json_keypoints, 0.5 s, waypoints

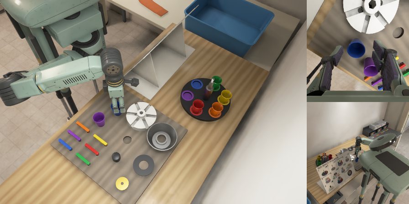R 503 -43 995, 1 1 -100, 82 -58 0, 66. Base. Camera 958 -302 1826, -37 37 -85, 67 74 4
{"arm": {"points": [501.4, -44.0, 1114.5, 467.5, -18.5, 994.3, 537.7, -68.1, 994.7]}, "base": [0.0, 0.0, 0.000]}

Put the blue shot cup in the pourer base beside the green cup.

{"arm": {"points": [491.0, -52.0, 1113.9, 455.6, -27.0, 993.9, 526.4, -77.0, 993.9]}, "base": [0.0, 0.3, 0.000]}
